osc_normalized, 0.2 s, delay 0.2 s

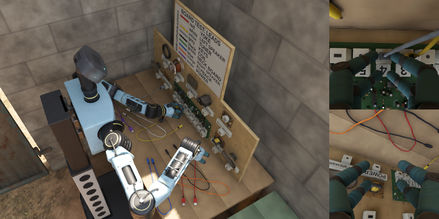R 422 -335 191, 40 21 -89, -47 88 0, 43, tips 18 -30 131, 19 30 131, -19 29 131, -19 -30 131. L 549 42 79, 90 3 -43, -3 100 0, 18, tips 18 17 130, 19 -17 130, -19 -10 131, -19 12 130. Base. Camera -48 -882 1318, 31 59 -75, 88 -47 0

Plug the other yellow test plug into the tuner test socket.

[0.042, 0.262, -0.081, -0.013, 0.028, -0.100, 0.21, 0.000, 0.000, 0.000, 0.000, 0.000, 0.000, 0.000, 0.000, 0.000, 0.000, 0.000, 0.000, -0.112, 0.019, 0.057, -0.002, 0.011, -0.007, 0.27, 0.000, -0.010, 0.004, 0.000, 0.009, 0.000, 0.000, 0.000, 0.000, 0.000, 0.000, 0.000, 0.000, 0.000, 0.000]
